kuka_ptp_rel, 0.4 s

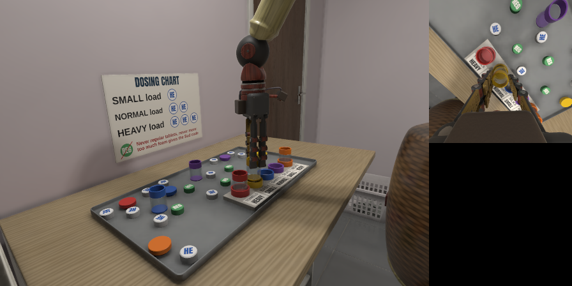R joints -21 13 35 102 0 30 -39, 489 181 100, 0 0 -100, 87 -50 0, 39. Torso joints 301. Camera 108 681 316, 71 -66 -26, -69 -72 -5

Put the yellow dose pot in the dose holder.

PTP_REL {A1 0.05, A2 1.64, A3 0.80, A4 -0.81, A5 -0.09, A6 -1.48, A7 0.04}
GRIP(53.4)
